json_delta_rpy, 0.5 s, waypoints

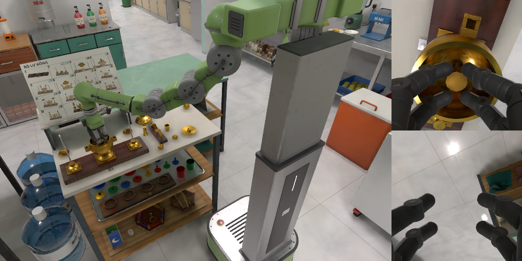R 390 -464 234, 22 -10 -97, 42 91 0, 45, tips 18 -31 147, 18 31 147, -18 30 147, -18 -31 147. L 459 623 135, 0 0 -100, -98 -22 0, 8, tips 18 12 147, 18 -12 147, -18 -12 146, -18 12 147. Base. Camera -589 724 901, 68 -41 -61, -53 -85 -3

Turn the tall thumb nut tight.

{"right": {"position": {"x": -0.1, "y": -0.1, "z": 0.0}, "rotation": {"roll": 0.1, "pitch": 0.0, "yaw": 0.0}, "thumb": {"thumb_x": 0.0, "thumb_y": -0.2, "thumb_z": 0.0}, "index": {"index_x": 0.0, "index_y": 0.3, "index_z": 0.1}, "middle": {"middle_x": 0.0, "middle_y": 0.3, "middle_z": 0.1}, "ring": {"ring_x": 0.0, "ring_y": -0.3, "ring_z": 0.1}}, "left": {"position": {"x": -0.4, "y": -0.3, "z": -8.2}, "rotation": {"roll": 0.0, "pitch": 0.0, "yaw": 50.9}, "grip": 0.00, "thumb": {"thumb_x": 0.0, "thumb_y": -6.0, "thumb_z": 0.0}, "index": {"index_x": 0.0, "index_y": 6.3, "index_z": 0.0}, "middle": {"middle_x": 0.0, "middle_y": 4.6, "middle_z": 0.6}, "ring": {"ring_x": 0.0, "ring_y": -6.3, "ring_z": 0.0}}, "base": {"forward": -0.1, "left": -0.2, "turn_left": 0.0}}
